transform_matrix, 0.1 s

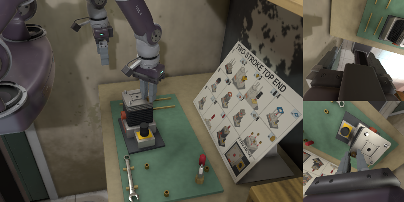R 435 24 173, 1 0 -100, -70 71 -1, 21. L 301 267 220, 0 0 -100, 9 -100 0, 94. Base. Camera 291 -697 677, 17 80 -58, 98 -21 0
right matrix: -0.712 -0.702 0.006 0.435 -0.702 0.712 -0.001 0.024 -0.004 -0.005 -1.000 0.173; gripper: 0.021
left matrix: 0.996 0.092 0.001 0.301 0.092 -0.996 0.001 0.267 0.001 -0.001 -1.000 0.220; gripper: 0.094
base: 0.000 0.000 0.000

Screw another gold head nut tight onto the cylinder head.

right matrix: -0.711 -0.703 0.007 0.435 -0.703 0.711 -0.003 0.023 -0.003 -0.007 -1.000 0.182
left matrix: 0.996 0.092 0.001 0.301 0.092 -0.996 0.002 0.267 0.001 -0.002 -1.000 0.220
